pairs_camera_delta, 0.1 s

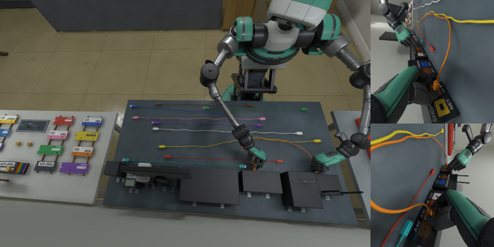R 355 225 848, -5 94 34, 99 8 -8, 2, tips 15 35 124, 16 59 125, 7 45 63, -10 43 56, -21 42 51. L 651 241 812, 1 91 41, 99 6 -16, 1, tips 19 -36 124, 17 -60 125, 7 -45 63, -10 -43 56, -22 -42 51. Base. Camera 939, -8 -41 -91

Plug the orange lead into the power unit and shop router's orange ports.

R: position x=-3 y=+7 z=+0 rotation rx=+0.0 ry=+0.1 rz=+0.4 grip=-2 thumb thumb_x=+3 thumb_y=+28 thumb_z=-12 index index_x=+6 index_y=-29 index_z=-14 middle middle_x=+0 middle_y=+0 middle_z=+0 ring ring_x=+0 ring_y=+0 ring_z=+0 little little_x=+0 little_y=+0 little_z=-1 | L: position x=+3 y=+12 z=-1 rotation rx=-0.5 ry=-0.1 rz=-0.4 grip=-1 thumb thumb_x=-1 thumb_y=-31 thumb_z=-15 index index_x=+5 index_y=+30 index_z=-15 middle middle_x=+0 middle_y=+0 middle_z=+0 ring ring_x=+0 ring_y=+0 ring_z=-1 little little_x=+1 little_y=+1 little_z=+1 | base forward=+0 left=+0 turn_left=+0.0
